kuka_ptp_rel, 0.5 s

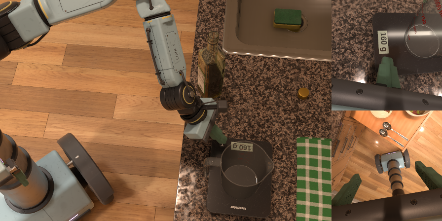R joints 137 4 -108 66 -43 98 -122, 422 3 422, 0 0 -100, 0 -100 0, 110. L joints -54 113 21 100 53 -40 84, 488 530 58, 51 30 -81, 50 -87 -1, 0. Torso joints 351. Camera 860 122 1314, -38 24 -89, 61 79 -5

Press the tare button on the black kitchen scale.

R: PTP_REL {A1 -0.08, A2 -0.11, A3 -0.02, A4 -0.19, A5 -0.02, A6 0.04, A7 -0.09}
L: PTP_REL {A1 -1.97, A2 1.02, A3 0.39, A4 -1.37, A5 0.16, A6 1.09, A7 0.69}
